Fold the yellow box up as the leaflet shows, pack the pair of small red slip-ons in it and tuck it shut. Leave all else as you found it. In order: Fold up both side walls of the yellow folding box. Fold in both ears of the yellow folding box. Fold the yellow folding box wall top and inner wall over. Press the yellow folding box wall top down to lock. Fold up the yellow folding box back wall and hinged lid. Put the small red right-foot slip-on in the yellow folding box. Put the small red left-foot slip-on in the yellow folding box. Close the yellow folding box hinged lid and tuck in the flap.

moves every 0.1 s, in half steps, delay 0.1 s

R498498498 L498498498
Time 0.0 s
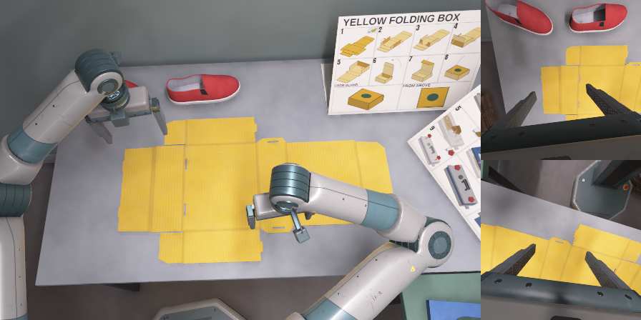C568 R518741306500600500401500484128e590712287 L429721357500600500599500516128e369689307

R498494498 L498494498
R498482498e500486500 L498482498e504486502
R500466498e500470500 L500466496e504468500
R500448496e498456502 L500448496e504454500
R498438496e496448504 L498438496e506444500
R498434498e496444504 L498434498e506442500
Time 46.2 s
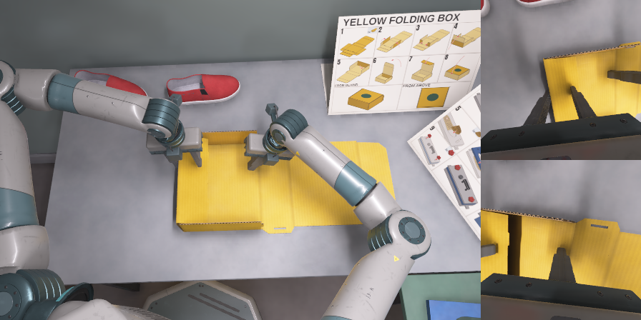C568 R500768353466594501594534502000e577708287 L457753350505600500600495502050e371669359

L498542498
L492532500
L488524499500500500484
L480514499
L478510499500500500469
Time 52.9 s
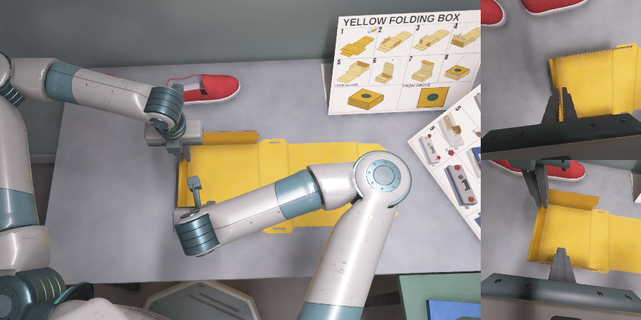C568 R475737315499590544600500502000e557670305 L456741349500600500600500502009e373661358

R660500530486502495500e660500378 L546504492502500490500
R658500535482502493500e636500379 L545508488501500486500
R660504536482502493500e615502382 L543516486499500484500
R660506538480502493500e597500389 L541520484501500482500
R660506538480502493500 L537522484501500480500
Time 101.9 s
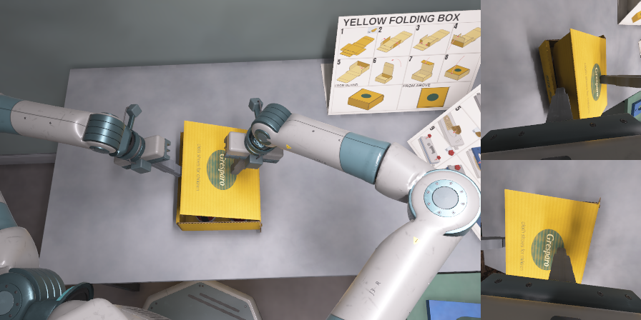C568 R489740340466594500594534501000e576654290 L454741339544590500590456501000e340673345

R496508498 L486504497e488496491
R496508498 L476492497e475492481
R494512498e496506504 L472464497
R494514498e492508506 L472446497500500502500
R494514498 L494442496500500508500
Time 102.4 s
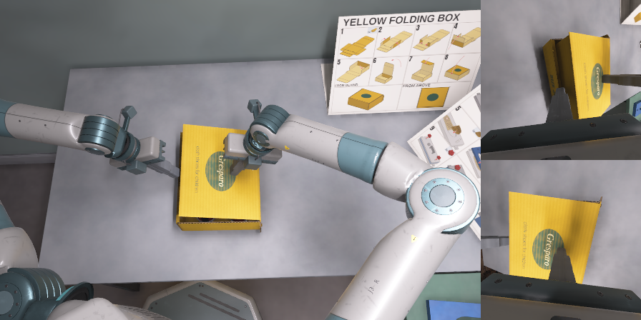C568 R488742340467594500594533501000e576655290 L450743339544590500590456501000e336673342

R496516498 L520462497501500514500
R498516496 L548496498501500514500
R500514496 L562524499
R500510496 L554544499
R500510498 L538552498
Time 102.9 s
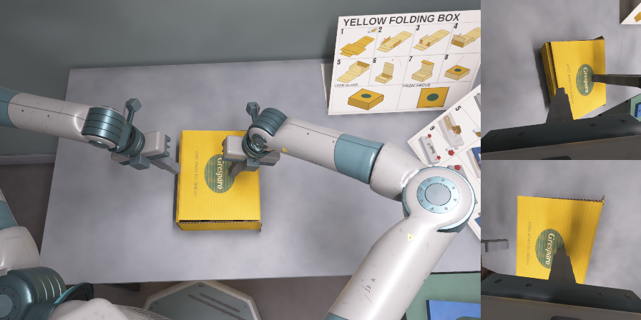C568 R487745340466594500594534501000e575655291 L452736339538592501592462501000e344668347

L520548497500500500500
R500510498 L508538498
L502526498
R498502496 L502520498
R498490496
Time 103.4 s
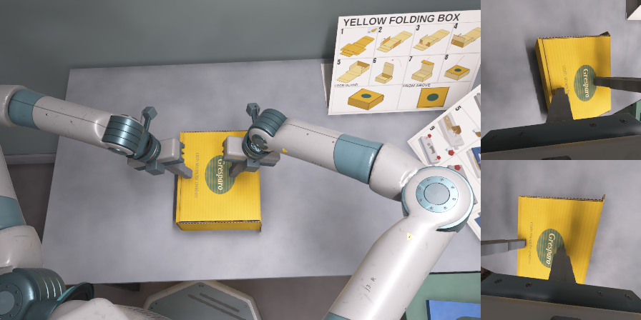C568 R487746340467594500594533501000e575656292 L459745339537593501593463501000e350672351

R498480496
R500478498
hold
hold
hold
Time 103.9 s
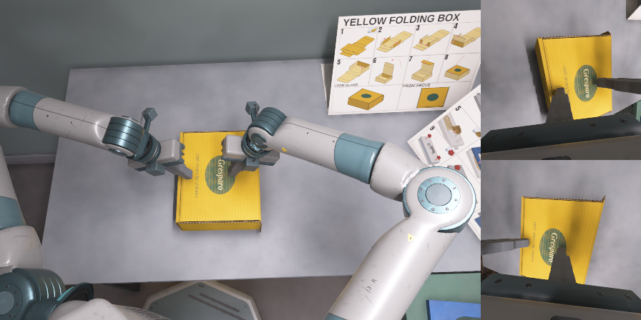C568 R487744339466594500594534501000e575655291 L459747339538593501593462501000e350673351

hold
hold
hold
R504500500
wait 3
R502498498
hold
hold
R500484498 L502492498
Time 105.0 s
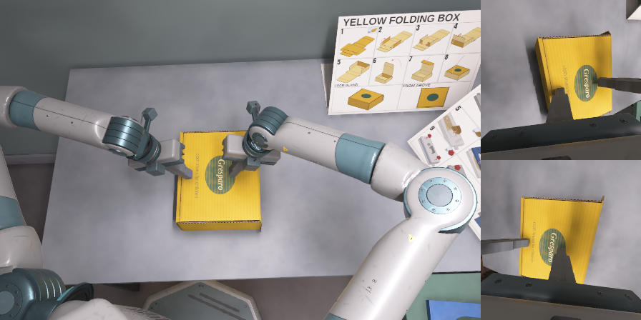C568 R487744340466594500594534501000e575655291 L459747339538593501593462501000e350673351

R502466498 L500474498
R510438498 L492444498e486464491
R522414497 L478416497
R540398496 L458400494
R558396497500500500540 L444396495500500500540
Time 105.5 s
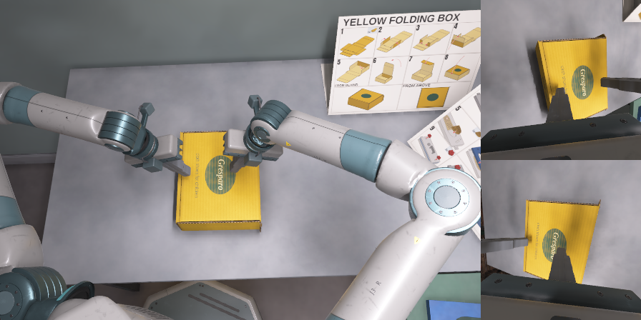C568 R489736340466594500594534501000e576651289 L457740339538593501593462501000e348668350

R566408499500500502540e536466454 L434408495500500500540
R570424499500500502540 L434424497498500500540
R568436499500500500540 L434434497498500500540
R564442497498500500540 L438442497498502502540
R546460498498500500522 L456458496500502502520
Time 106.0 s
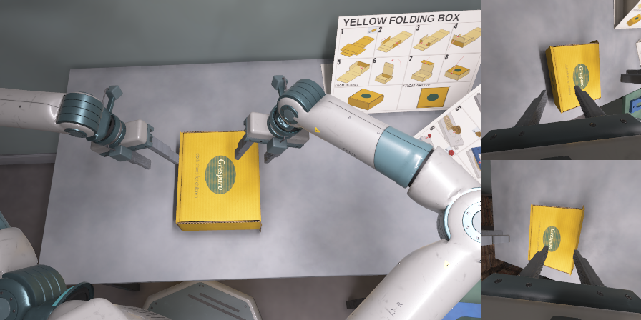C568 R500718340466594501594534501064e584643279 L446723339538593501593462501071e334662339

hold
R508492498
R502498498
hold
hold
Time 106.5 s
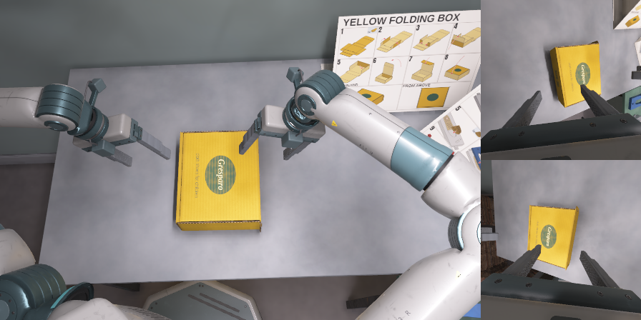C568 R507712340466594500594534500101e586642275 L439716339537593500593463500100e329662335

L500498496
hold
R500500496 L502498496
hold
hold
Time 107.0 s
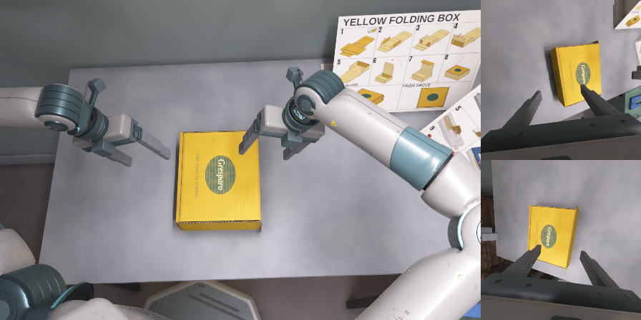C568 R507712340466594500594534500101e586642275 L439716339537593500593463500100e329662335

hold
hold
hold
hold
hold
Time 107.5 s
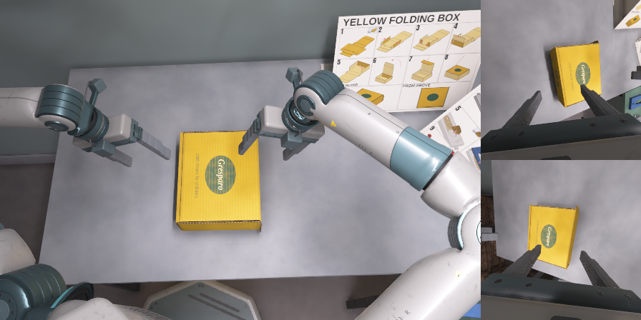C568 R507712339466594500594534500101e586642275 L439716339537593500593463500100e329662335

done
